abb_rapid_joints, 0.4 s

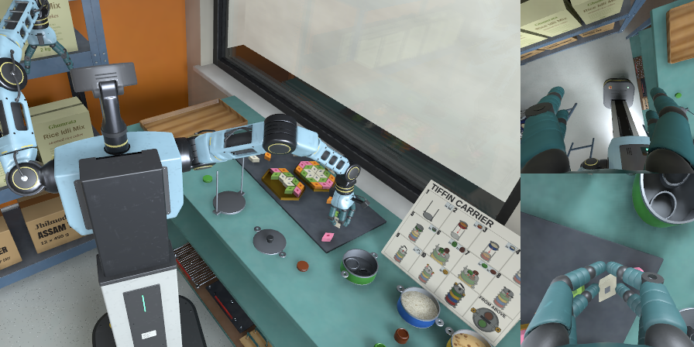R joints 46 142 -114 84 -47 48 -21, -106 -695 65, -12 -8 -99, -52 85 0, 0, tips 19 -9 128, 19 6 127, -19 19 131, -19 -18 131. L joints 143 9 -134 42 -33 111 -67, 510 164 439, 0 0 -100, 0 -100 0, 112, tips 19 66 131, 19 -66 131, -19 -66 131, -19 66 131. Torso joints 633. Base. Camera -946 9 1083, 71 -32 -62, -35 -93 8
T_ROB_R: MoveAbsJ [45.6,142.4,-113.8,84.1,-47.4,48.2,-21.0], vmax, fine, tool0;
T_ROB_R: g_MoveTo 0.0;
T_ROB_R: Set_thumb [18.6,-8.8,128.5];
T_ROB_R: Set_index [18.6,5.8,126.8];
T_ROB_R: Set_middle [-18.6,18.8,131.0];
T_ROB_R: Set_ring [-18.6,-18.5,131.1];
T_ROB_L: MoveAbsJ [143.0,8.8,-134.5,42.4,-33.4,111.0,-67.2], vmax, fine, tool0;
T_ROB_L: g_MoveTo 111.7;
T_ROB_L: Set_thumb [18.6,66.1,131.0];
T_ROB_L: Set_index [18.6,-66.1,131.0];
T_ROB_L: Set_middle [-18.6,-66.1,131.0];
T_ROB_L: Set_ring [-18.6,66.1,131.0];
Set_torso [633.4];
Set_base [0.0,0.0,0.0];

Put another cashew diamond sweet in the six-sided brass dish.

T_ROB_R: MoveAbsJ [30.1,143.8,-101.0,101.5,-46.2,43.0,0.6], vmax, fine, tool0;
T_ROB_R: Set_thumb [18.6,-8.1,128.3];
T_ROB_R: Set_index [18.6,4.4,126.2];
T_ROB_R: Set_middle [-18.6,4.6,126.2];
T_ROB_R: Set_ring [-18.6,-4.9,126.2];
T_ROB_L: MoveAbsJ [143.0,8.8,-134.5,42.3,-33.4,111.1,-67.2], vmax, fine, tool0;
